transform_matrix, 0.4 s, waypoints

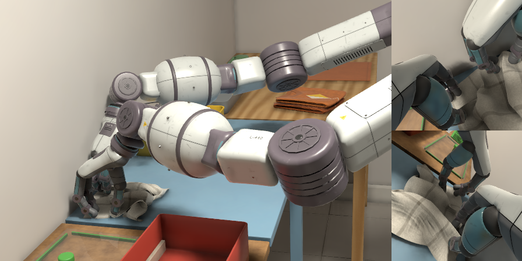R 955 -1 22, 12 -2 -99, 28 96 2, 18, tips 21 39 153, 30 79 156, 6 75 155. L 930 131 21, 0 0 -100, -100 0 0, 29, tips 21 -33 154, 30 -84 156, 6 -81 155. Base. Camera 489 1359 645, 16 -93 -33, -99 -14 -6
right matrix: -0.953 0.279 0.117 0.955 0.279 0.960 -0.016 -0.001 -0.117 0.018 -0.993 0.022; gripper: 0.018; thumb: 0.021 0.039 0.153; index: 0.030 0.079 0.156; middle: 0.006 0.075 0.155
left matrix: -0.004 -1.000 0.002 0.930 -1.000 0.004 0.004 0.131 -0.004 -0.002 -1.000 0.021; gripper: 0.029; thumb: 0.021 -0.033 0.154; index: 0.030 -0.084 0.156; middle: 0.006 -0.081 0.155
base: 0.000 0.000 0.000

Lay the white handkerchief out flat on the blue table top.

right matrix: -0.953 0.280 0.113 0.957 0.278 0.960 -0.029 -0.002 -0.117 0.004 -0.993 0.015; gripper: 0.001; thumb: 0.022 0.047 0.153; index: 0.030 0.068 0.155; middle: 0.006 0.067 0.155
left matrix: -0.006 -1.000 -0.014 0.929 -1.000 0.005 0.009 0.132 -0.009 0.014 -1.000 0.014; gripper: 0.012; thumb: 0.022 -0.042 0.153; index: 0.030 -0.073 0.155; middle: 0.006 -0.072 0.155
